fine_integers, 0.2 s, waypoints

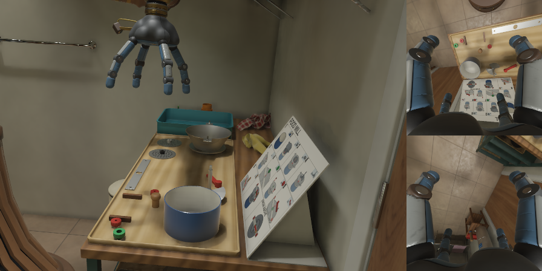R 526 -620 1196, 13 8 -99, 96 -26 10, 195, tips 0 -110 179, 109 0 179, 0 109 179, -109 0 179. L 625 -16 1167, -1 -15 -99, -69 72 -11, 195, tips 0 110 179, 110 0 179, 0 -110 179, -110 0 179. Base. Camera 958 -900 1337, -19 93 -31, 97 22 6
52596,-62018,119648,24698,19038,2415,19540,0,-10959,17893,10942,2,17897,1,10939,17899,-10944,2,17897,62534,-1565,116729,11318,-28548,2148,19540,0,10976,17883,10984,0,17878,0,-10985,17878,-10983,0,17879,0,0,0

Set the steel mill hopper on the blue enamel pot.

52696,-61751,119761,24667,19034,2383,19540,0,-10955,17894,10935,2,17900,2,10935,17900,-10935,2,17900,62618,-1303,116680,11320,-28530,2194,19540,0,10979,17881,10987,0,17877,0,-10987,17877,-10987,0,17877,2,63,7
